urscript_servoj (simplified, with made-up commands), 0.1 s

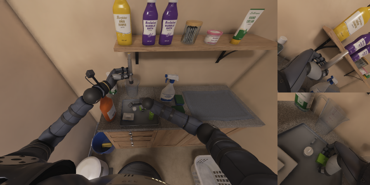R joints 47 12 -74 86 18 -70 58, 545 45 888, 0 0 -100, 97 25 0, 42, tips 15 18 124, 23 75 125, 6 76 125, -10 40 66, -21 39 60. L joints 15 41 -20 129 19 -33 118, 541 122 1222, 43 -90 0, -90 -43 0, 17, tips 15 -31 124, 21 -63 125, 4 -62 125, -12 -62 122, -28 -59 109. Torso joints 809. Base. Head 8 47. Camera 129 12 1520, 67 10 -74, 14 -99 0
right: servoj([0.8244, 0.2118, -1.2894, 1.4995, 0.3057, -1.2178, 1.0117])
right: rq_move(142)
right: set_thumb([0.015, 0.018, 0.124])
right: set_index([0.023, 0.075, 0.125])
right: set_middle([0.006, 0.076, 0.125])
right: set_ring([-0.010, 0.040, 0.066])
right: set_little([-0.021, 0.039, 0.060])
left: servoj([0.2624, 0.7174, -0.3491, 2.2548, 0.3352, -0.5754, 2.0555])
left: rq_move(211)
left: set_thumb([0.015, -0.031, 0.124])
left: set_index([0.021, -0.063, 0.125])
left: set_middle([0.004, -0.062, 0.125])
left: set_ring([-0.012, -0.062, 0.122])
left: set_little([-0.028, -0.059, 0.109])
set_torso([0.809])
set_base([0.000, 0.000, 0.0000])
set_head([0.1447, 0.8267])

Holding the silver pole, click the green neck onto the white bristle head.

right: servoj([0.8230, 0.2139, -1.2899, 1.5036, 0.3047, -1.2202, 1.0128])
right: set_index([0.024, 0.075, 0.125])
right: set_ring([-0.010, 0.041, 0.066])
left: rq_move(251)
left: set_thumb([0.014, -0.049, 0.118])
left: set_index([0.020, -0.052, 0.122])
left: set_middle([0.004, -0.056, 0.123])
left: set_ring([-0.012, -0.059, 0.121])
set_base([0.000, 0.000, -0.0003])
